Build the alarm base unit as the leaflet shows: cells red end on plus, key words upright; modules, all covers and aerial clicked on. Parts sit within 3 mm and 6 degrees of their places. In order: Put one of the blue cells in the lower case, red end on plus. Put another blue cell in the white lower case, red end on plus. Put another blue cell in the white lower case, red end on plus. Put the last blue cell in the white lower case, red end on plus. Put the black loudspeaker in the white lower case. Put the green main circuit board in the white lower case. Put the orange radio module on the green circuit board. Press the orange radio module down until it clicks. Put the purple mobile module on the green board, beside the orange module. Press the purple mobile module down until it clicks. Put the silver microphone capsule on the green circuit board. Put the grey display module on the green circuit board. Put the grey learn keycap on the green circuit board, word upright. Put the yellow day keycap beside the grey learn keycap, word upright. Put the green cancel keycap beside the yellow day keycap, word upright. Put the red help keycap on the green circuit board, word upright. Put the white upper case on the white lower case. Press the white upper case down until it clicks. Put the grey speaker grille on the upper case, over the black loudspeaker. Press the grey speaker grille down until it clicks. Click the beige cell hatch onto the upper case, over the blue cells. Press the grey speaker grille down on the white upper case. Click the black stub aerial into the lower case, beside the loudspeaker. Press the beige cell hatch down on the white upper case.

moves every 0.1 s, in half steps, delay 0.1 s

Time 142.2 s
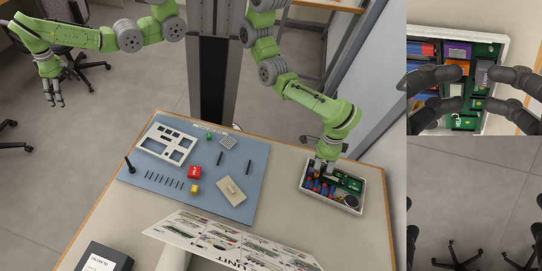C554 R363658426500600500491500400126t518426647i518574647m482574647r482426647e428621459 L599682353516599496538498593022t518519631i518481631m482482631r482518631e563638426

L394490487500450504500
L386494486501448507500
L384496487501446507500
L382496486499446506500
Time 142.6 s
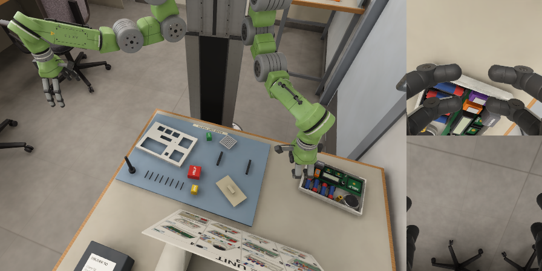C554 R363658426500600500491500400126t518426647i518574647m482574647r482426647e428621459 L575681350513599501502498600024t518520631i518480631m482480630r482520630e557632424

L383496484497446507500
L385494485497446507500
L384494487497446507500e469480476
L384494487497446507500
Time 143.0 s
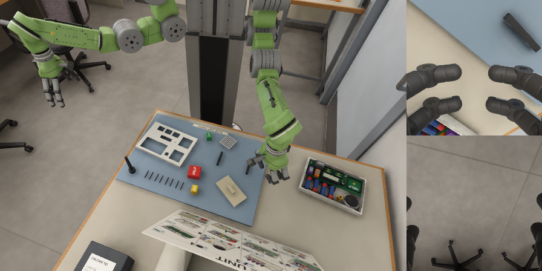C554 R363658426500600500491500400126t518426647i518574647m482574647r482426647e428621459 L549680346509600504462499593024t518520631i518480631m482480630r482520630e550626421

L385496485498446506500
L385496485496446505500
L384494487493446506500
L384494487493446506500
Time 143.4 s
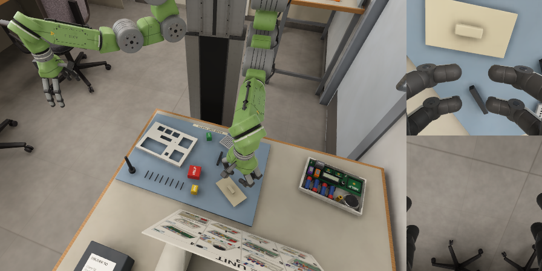C554 R363658426500600500491500400126t518426647i518574647m482574647r482426647e428621459 L524679343504600504428500570024t518520631i518480631m482480630r482520630e543621415

Re498498499 L386494486494446504500e454494471
L390498487494448504500e452498470
L405502487494456504500e457496475
Re498498499 L428504490497466503500e465504480
